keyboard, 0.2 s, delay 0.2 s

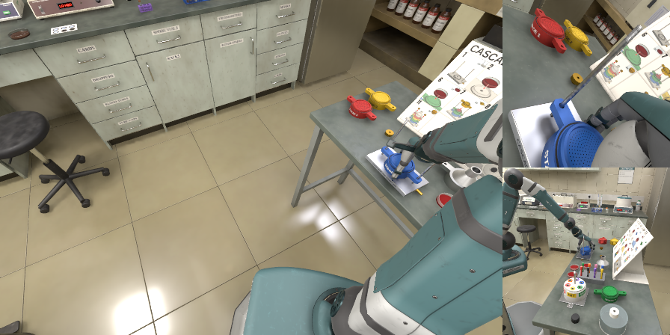R 468 577 429, -1 100 1, 59 0 81, 91, tips 15 -7 124, 21 99 126, 4 100 125. Base. Head 12 54. Camera 1419, 0 81 58, 100 0 0

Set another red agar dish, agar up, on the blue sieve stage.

> a3 r23 s4 index 0 -3 1
